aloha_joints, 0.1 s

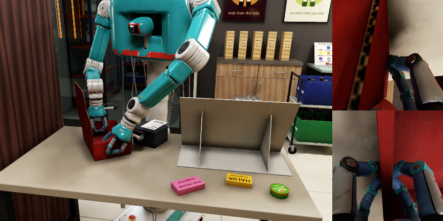R joints 14 14 -47 89 19 -85 36, 328 -113 32, 4 4 -100, 98 22 5, 12, tips 0 -17 118, 9 0 116, 0 9 116, -18 0 120. L joints 56 25 -107 74 17 -25 39, 458 79 30, 42 -38 -83, -11 88 -46, 10, tips 0 5 120, 18 0 118, 0 -18 121, -7 0 121. Torso joints 636. Base. Camera 1193 794 535, -81 -50 -31, -53 85 1
[0.982, 0.434, -1.860, 1.287, 0.291, -0.428, 0.679, 0.08, 0.000, 0.005, 0.120, 0.018, 0.000, 0.118, 0.000, -0.018, 0.121, -0.007, 0.000, 0.121, 0.252, 0.241, -0.815, 1.555, 0.340, -1.483, 0.635, 0.10, 0.000, -0.017, 0.118, 0.009, 0.000, 0.116, 0.000, 0.009, 0.116, -0.018, 0.000, 0.120, 0.636, 0.000, 0.000, 0.000]

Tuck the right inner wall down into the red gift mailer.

[0.969, 0.434, -1.847, 1.281, 0.267, -0.433, 0.683, 0.00, -0.004, -0.019, 0.098, -0.006, 0.006, 0.100, -0.011, 0.006, 0.106, 0.023, 0.006, 0.095, 0.208, 0.247, -0.944, 1.625, 0.026, -1.458, 0.770, 0.00, 0.000, -0.005, 0.112, -0.006, 0.000, 0.107, 0.000, -0.006, 0.107, 0.005, 0.000, 0.106, 0.636, 0.000, 0.000, 0.000]
